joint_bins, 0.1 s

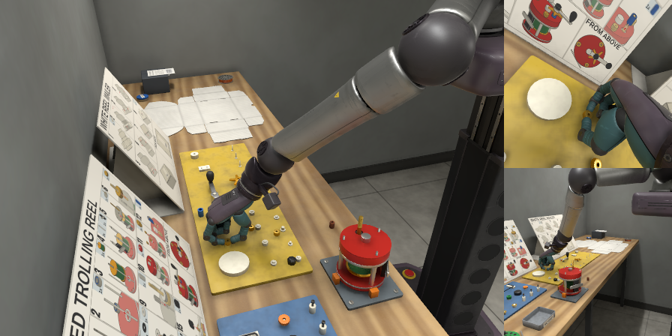R joints -47 101 -47 80 -28 -28 94, 604 107 6, 0 0 -100, 100 -1 0, 3, tips 18 33 106, 19 59 108, 6 43 69, -10 40 61, -21 40 55. Torso joints 886. Base. Camera 629 773 614, -11 -84 -53, -99 15 -3

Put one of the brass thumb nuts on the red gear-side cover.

128 128 128 128 128 128 128 0 128 128 128 128 128 128 128 128 128 128 128 128 128 128 128 128 128 128 128
